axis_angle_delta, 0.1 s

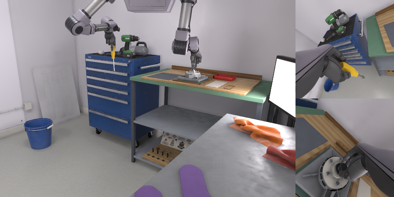R 414 -269 961, 0 0 -100, 97 -24 0, 19, tips 15 29 124, 22 63 125, 5 63 125, -12 43 56, -28 40 51. L 321 361 1088, 0 0 -100, -98 -17 0, 20, tips 15 -28 124, 22 -64 125, 5 -63 125, -12 -43 56, -28 -40 50. Base. Camera -1446 -301 1243, 94 20 -29, 21 -98 1

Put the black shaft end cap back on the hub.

right position: 0.0 0.1 -0.2; gripper: 0.5; thumb: 0.2 2.2 -0.8; index: -0.1 -1.2 -0.4; middle: 0.0 -1.1 -0.5; ring: 0.0 0.0 0.0; little: 0.0 0.0 0.0
left position: 0.0 0.0 0.0; gripper: 0.6; thumb: 0.5 -3.7 -1.6; index: -0.2 2.2 -0.9; middle: 0.0 1.5 -0.7; ring: 0.0 0.0 0.0; little: 0.0 0.0 0.0
base: 0.0 0.0 0.0
